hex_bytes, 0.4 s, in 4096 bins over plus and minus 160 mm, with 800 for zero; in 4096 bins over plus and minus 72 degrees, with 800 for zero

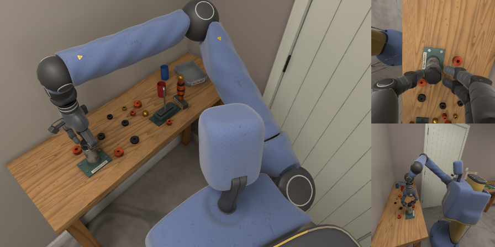R -356 740 555, 0 100 0, -78 0 63, 44, tips 0 -34 177, 15 33 178, -15 32 178. Base. Camera 881, 1 75 66, 100 -2 0

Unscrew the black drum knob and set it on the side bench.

8038017FC8027FA7FAC8980084C7F2800798801800795801800800800
